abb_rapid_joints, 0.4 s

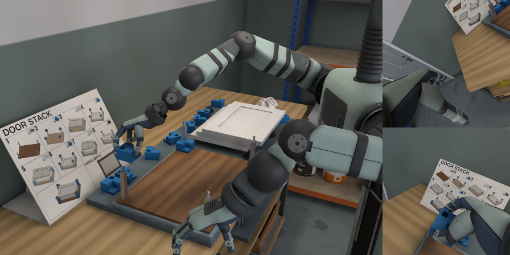R joints 115 7 53 70 44 7 19, 691 -38 203, 26 43 -87, 86 -51 0, 46, tips 13 10 105, 20 69 105, 6 69 105, -9 35 47. L joints 139 71 50 103 59 -1 -65, 511 381 218, 0 0 -100, -99 12 0, 81, tips 13 10 103, 18 -89 104, 3 -89 105, -11 -90 102. Torso joints 704. Base. Camera 592 954 716, -8 -91 -41, -100 7 3
T_ROB_R: MoveAbsJ [114.7,6.9,52.5,69.8,44.0,7.3,19.0], vmax, fine, tool0;
T_ROB_R: g_MoveTo 46.5;
T_ROB_R: Set_thumb [12.5,9.7,104.6];
T_ROB_R: Set_index [19.7,68.7,105.1];
T_ROB_R: Set_middle [5.6,68.9,105.0];
T_ROB_R: Set_ring [-8.6,35.4,47.0];
T_ROB_L: MoveAbsJ [138.8,70.9,50.1,103.4,59.2,-0.9,-64.8], vmax, fine, tool0;
T_ROB_L: g_MoveTo 80.6;
T_ROB_L: Set_thumb [12.6,10.3,103.3];
T_ROB_L: Set_index [17.7,-89.0,104.3];
T_ROB_L: Set_middle [3.4,-89.5,105.3];
T_ROB_L: Set_ring [-10.6,-90.1,102.1];
Set_torso [704.1];
Set_base [0.0,0.0,0.0];

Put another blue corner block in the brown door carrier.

T_ROB_R: MoveAbsJ [113.3,6.2,52.1,69.2,43.1,8.4,19.3], vmax, fine, tool0;
T_ROB_R: g_MoveTo 31.7;
T_ROB_R: Set_thumb [15.0,34.4,100.0];
T_ROB_R: Set_index [18.7,57.3,103.6];
T_ROB_R: Set_middle [5.3,57.4,102.3];
T_ROB_R: Set_ring [-8.6,36.4,47.0];
T_ROB_L: MoveAbsJ [138.9,71.0,50.1,103.5,59.2,-0.9,-64.9], vmax, fine, tool0;
